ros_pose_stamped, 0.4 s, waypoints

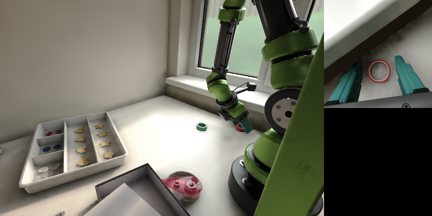R 165 -239 762, -30 -56 -78, -88 47 0, 57. Camera -28 367 1075, 66 -63 -41, -68 -73 2
pose: {position: {x: 0.1646, y: -0.2385, z: 0.7619}, orientation: {x: 0.487, y: -0.807, z: 0.171, w: 0.288}}
gripper: {position: 0.0573}

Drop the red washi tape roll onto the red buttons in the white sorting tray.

pose: {position: {x: 0.1643, y: -0.2389, z: 0.7608}, orientation: {x: 0.487, y: -0.807, z: 0.172, w: 0.287}}
gripper: {position: 0.0294}
